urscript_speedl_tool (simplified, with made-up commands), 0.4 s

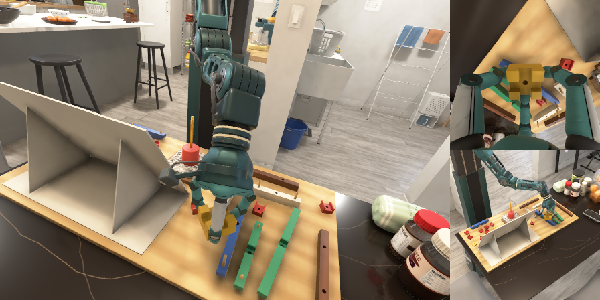R 28 333 282, 0 100 0, 12 0 99, 55, tips 0 -38 152, 34 19 152, -27 15 151. Base. Camera 444, 6 54 84, 99 -12 0

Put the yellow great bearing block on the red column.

speedl(in_tool([-0.001, -0.001, -0.035, 0.00, 0.00, 0.02]), a=5)
rq_move(186)
set_thumb([0.000, 0.001, -0.001])
set_index([-0.001, -0.005, -0.003])
set_middle([0.005, -0.003, -0.001])
set_base([0.000, 0.000, 0.000])
